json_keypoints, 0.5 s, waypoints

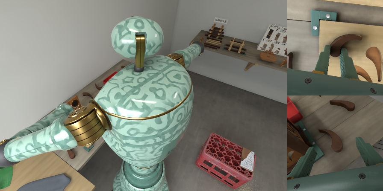R 361 -431 874, 76 -23 -61, -28 -96 1, 80. L 385 227 827, 8 0 -100, 7 -100 1, 20. Base. Camera -262 324 1667, 47 -53 -71, -73 -69 3
{"right": {"points": [269.9, -404.1, 946.8, 374.9, -383.0, 873.0, 347.2, -479.3, 874.2]}, "left": {"points": [376.0, 227.3, 946.7, 386.7, 207.0, 827.2, 383.7, 247.3, 826.9]}, "base": [0.0, 0.0, 0.000]}

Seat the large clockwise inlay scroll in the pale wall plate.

{"right": {"points": [286.3, -409.2, 928.1, 387.9, -401.8, 855.3, 368.1, -470.2, 855.7]}, "left": {"points": [375.9, 227.8, 944.9, 385.9, 212.7, 825.3, 383.7, 242.6, 825.1]}, "base": [-0.1, 0.1, 0.000]}
